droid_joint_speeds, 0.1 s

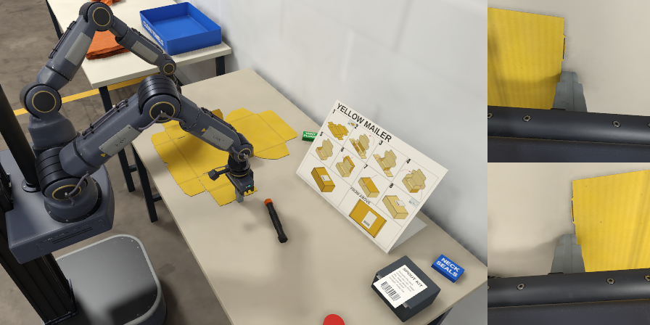R joints 2 53 -14 83 -12 42 -3, 543 -287 13, 0 0 -100, -2 100 0, 0. L joints 10 50 -5 84 -23 43 4, 533 306 13, 0 0 -100, -1 100 0, 0. Torso joints 506. Base. Camera 132 -1071 972, 36 65 -67, 88 -48 0

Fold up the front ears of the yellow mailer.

[-0.10, -0.16, -0.01, 0.04, 0.00, 0.15, 0.05, 1.00, -0.09, -0.17, 0.01, 0.07, 0.02, 0.13, 0.03, 1.00, -0.001, 0.000, 0.000, 0.00]
